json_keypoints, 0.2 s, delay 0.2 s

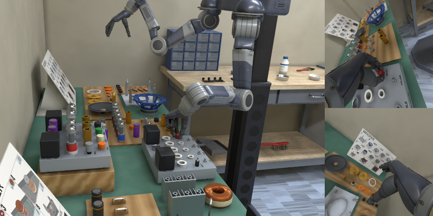R 541 -376 375, 0 0 -100, 100 0 0, 96, tips 15 -12 123, 21 106 124, 4 106 125, -13 107 122, -28 104 102. L 380 309 59, 1 0 -100, -34 94 0, 13, tips 16 -32 124, 24 -59 125, 6 -59 125, -10 -41 57, -22 -42 51. Base. Camera 774 1481 595, -25 -91 -33, -97 25 6
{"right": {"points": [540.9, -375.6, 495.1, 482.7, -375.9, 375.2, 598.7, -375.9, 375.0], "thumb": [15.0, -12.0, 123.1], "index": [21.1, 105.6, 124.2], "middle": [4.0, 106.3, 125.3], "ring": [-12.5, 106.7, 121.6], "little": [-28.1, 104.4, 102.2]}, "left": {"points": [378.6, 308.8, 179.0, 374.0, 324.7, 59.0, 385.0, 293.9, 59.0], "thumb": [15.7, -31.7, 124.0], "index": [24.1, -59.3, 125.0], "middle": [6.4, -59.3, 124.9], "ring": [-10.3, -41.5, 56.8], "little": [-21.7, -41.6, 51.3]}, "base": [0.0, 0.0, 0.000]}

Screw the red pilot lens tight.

{"right": {"points": [541.2, -375.5, 494.9, 483.0, -375.7, 375.0, 599.0, -375.7, 374.8], "thumb": [14.9, -12.0, 123.1]}, "left": {"points": [379.7, 310.3, 179.0, 373.0, 329.7, 59.0, 385.0, 291.0, 59.0], "thumb": [15.3, -26.9, 124.2], "index": [23.8, -63.9, 125.5], "middle": [6.4, -63.6, 124.9], "ring": [-9.3, -41.5, 56.8], "little": [-21.1, -40.8, 51.8]}, "base": [-0.1, 0.1, 0.000]}
